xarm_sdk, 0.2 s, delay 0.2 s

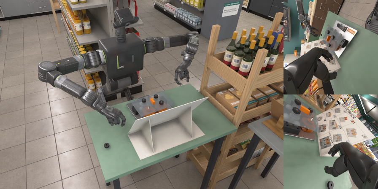R 494 -250 99, 16 9 -98, 58 80 17, 44, tips 15 18 124, 24 76 125, 7 76 125, -10 40 66, -22 39 59. L 417 257 173, 48 4 -88, 7 99 9, 45, tips 15 -17 124, 24 -76 125, 6 -77 125, -10 -40 66, -21 -39 59. Base. Camera 1319 -508 992, -70 35 -63, 46 89 -1
right.set_servo_cartesian([494.2, -249.7, 98.7, 170.2, 4.6, 143.2])
right.set_gripper_position(387)
right.move_thumb(14.7, 17.7, 123.8)
right.move_index(23.6, 76.2, 125.2)
right.move_middle(6.7, 76.4, 125.0)
right.move_ring(-9.6, 40.1, 65.8)
right.move_little(-21.5, 39.3, 59.4)
left.set_servo_cartesian([417.4, 256.8, 172.8, 174.4, 28.4, 173.6])
left.set_gripper_position(396)
left.move_thumb(15.0, -17.0, 124.0)
left.move_index(24.1, -76.4, 125.1)
left.move_middle(6.3, -77.2, 125.5)
left.move_ring(-9.8, -40.3, 65.9)
left.move_little(-21.0, -39.2, 59.3)
base.move(0.0, 0.0, 0.0)

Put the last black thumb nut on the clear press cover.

right.set_servo_cartesian([531.0, -319.4, 86.0, 177.5, 1.4, 170.7])
right.set_gripper_position(388)
right.move_thumb(14.8, 17.5, 123.9)
right.move_index(23.6, 76.3, 125.2)
right.move_middle(6.7, 76.5, 124.9)
right.move_ring(-9.7, 40.0, 65.6)
right.move_little(-21.3, 39.2, 59.1)
left.set_servo_cartesian([418.1, 256.4, 172.6, 174.4, 28.4, 173.6])
left.move_thumb(14.9, -17.4, 124.0)
left.move_index(24.2, -75.9, 125.1)
left.move_middle(6.3, -77.2, 125.4)
left.move_ring(-9.9, -40.1, 65.1)
left.move_little(-20.7, -39.2, 59.4)
